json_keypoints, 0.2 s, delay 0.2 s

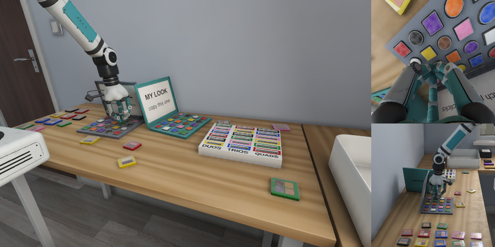R 523 -47 44, 6 -5 -100, 100 -4 6, 10, tips 0 -13 147, 12 -4 147, 7 10 147, -7 10 147, -12 -4 147. Base. Camera -115 -586 333, 86 33 -38, 34 -94 -4
{"arm": {"points": [516.4, -40.6, 164.1, 508.5, -46.4, 43.6, 537.9, -47.5, 45.4], "thumb": [0.0, -12.9, 147.0], "index": [12.0, -4.0, 147.2], "middle": [7.4, 10.3, 147.1], "ring": [-7.4, 10.4, 147.0], "little": [-12.0, -4.2, 147.1]}, "base": [0.0, 0.0, 0.000]}

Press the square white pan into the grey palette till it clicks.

{"arm": {"points": [514.9, 58.0, 167.7, 508.8, 56.5, 47.0, 536.7, 55.4, 48.9], "thumb": [0.0, -11.9, 147.0], "index": [10.9, -3.8, 146.4], "middle": [6.4, 9.2, 146.8], "ring": [-7.0, 9.7, 147.2], "little": [-11.8, -3.5, 147.2]}}
